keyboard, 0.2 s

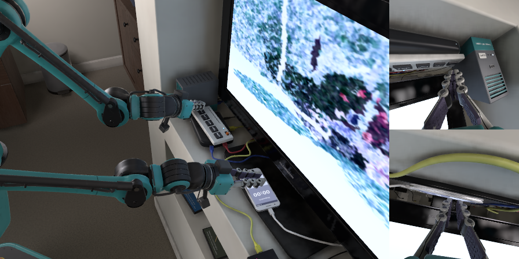R 176 716 610, 85 41 31, -35 0 94, 12. L 21 677 896, 51 50 70, -80 0 60, 0. Camera 757, 0 66 75, 100 -1 0

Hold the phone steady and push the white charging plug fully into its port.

-
